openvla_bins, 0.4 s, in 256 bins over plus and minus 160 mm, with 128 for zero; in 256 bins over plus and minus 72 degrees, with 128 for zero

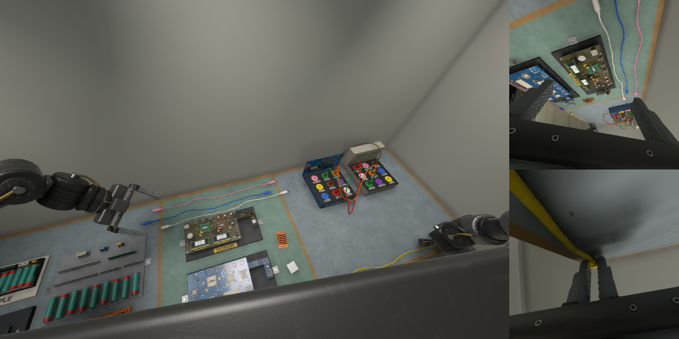R 801 266 735, 79 18 58, -26 -77 58, 11. L -341 141 598, 57 43 70, 21 -90 38, 110. Base. Head -9 53. Camera 765, 0 -60 -80

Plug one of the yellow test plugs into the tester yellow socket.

119 70 90 137 124 135 0 128 128 128 128 128 128 255 128 128 128 128 128
